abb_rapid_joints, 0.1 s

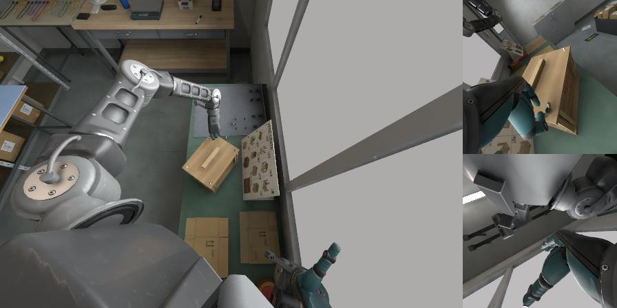R joints -37 16 -17 137 4 75 -5, 255 -162 706, 67 20 72, -68 -23 70, 96, tips 15 -12 123, 21 106 124, 4 106 125, -13 107 122. L joints 73 50 -124 61 -42 68 39, 433 413 224, 2 1 -100, 63 78 2, 6, tips 18 -32 107, 18 -62 108, 6 -44 74, -10 -40 66. Torso joints 674. Base. Head 45 69. Camera 200 39 1013, 26 26 -93, 71 -71 0
T_ROB_R: MoveAbsJ [-36.7,15.6,-16.6,137.1,3.8,75.3,-5.1], vmax, fine, tool0;
T_ROB_R: g_MoveTo 96.0;
T_ROB_R: Set_thumb [14.9,-12.1,123.0];
T_ROB_R: Set_index [21.1,105.7,124.2];
T_ROB_R: Set_middle [3.9,106.4,125.3];
T_ROB_R: Set_ring [-12.5,106.8,121.6];
T_ROB_L: MoveAbsJ [73.5,50.5,-123.9,60.6,-41.7,68.4,38.9], vmax, fine, tool0;
T_ROB_L: g_MoveTo 5.9;
T_ROB_L: Set_thumb [17.8,-31.9,106.9];
T_ROB_L: Set_index [18.1,-61.8,107.6];
T_ROB_L: Set_middle [6.2,-43.7,73.7];
T_ROB_L: Set_ring [-9.9,-40.3,65.7];
Set_torso [674.4];
Set_base [0.0,0.0,0.0];
Set_head [44.9,68.8];

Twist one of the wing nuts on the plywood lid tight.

T_ROB_R: Set_thumb [14.9,-12.0,123.1];
T_ROB_R: Set_index [21.1,105.6,124.2];
T_ROB_R: Set_middle [3.9,106.3,125.3];
T_ROB_R: Set_ring [-12.6,106.7,121.6];
T_ROB_L: MoveAbsJ [72.3,58.1,-121.9,66.8,-35.7,58.0,52.0], vmax, fine, tool0;
T_ROB_L: g_MoveTo 6.1;
T_ROB_L: Set_thumb [18.1,-31.6,107.2];
T_ROB_L: Set_index [18.0,-61.7,107.5];
T_ROB_L: Set_middle [5.7,-43.7,74.2];
T_ROB_L: Set_ring [-9.8,-40.3,65.9];
Set_base [0.2,0.2,0.0];
Set_head [44.8,68.7];
